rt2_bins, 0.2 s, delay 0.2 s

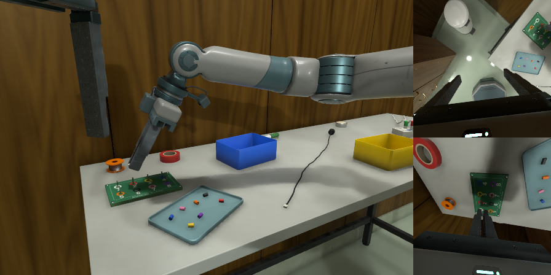R 839 -300 66, 45 18 -87, -59 80 -14, 6. L 713 17 220, 0 0 -100, 0 -100 0, 128. Camera 504 182 287, 31 -91 -28, -95 -31 -2

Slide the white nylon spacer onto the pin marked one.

0 129 128 123 142 126 116 246 128 128 128 128 128 128 0
